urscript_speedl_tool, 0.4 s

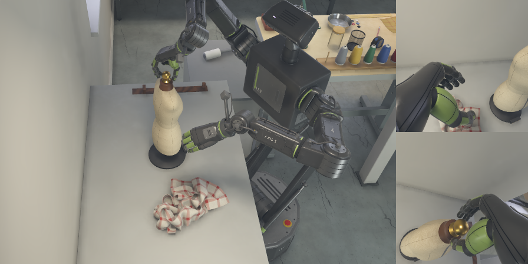R -68 1051 1208, 0 100 0, -94 0 34, 41, tips 15 19 125, 24 75 125, 6 75 126, -10 40 60, -22 40 55. L 44 1155 1007, -20 85 48, 93 1 37, 59, tips 15 -9 124, 21 -84 126, 4 -84 126, -13 -84 121, -28 -86 109. Base. Camera 1509, 3 75 67, 100 -4 0

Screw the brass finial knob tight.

speedl(in_tool([-0.003, 0.002, -0.002, 0.00, 0.00, -1.79]), a=5) # right
rq_move(150) # right
set_thumb([0.000, 0.003, 0.000]) # right
set_index([0.000, 0.000, 0.000]) # right
set_middle([0.000, 0.000, 0.000]) # right
set_ring([0.001, -0.001, 0.004]) # right
set_little([0.002, -0.003, 0.010]) # right
speedl(in_tool([0.004, 0.001, 0.002, 0.00, 0.00, 0.00]), a=5) # left
rq_move(97) # left
set_thumb([0.000, 0.000, 0.000]) # left
set_index([0.000, 0.000, 0.000]) # left
set_middle([0.000, 0.000, 0.000]) # left
set_ring([0.000, 0.000, 0.000]) # left
set_little([0.000, 0.000, 0.000]) # left
set_base([0.000, 0.000, 0.000])
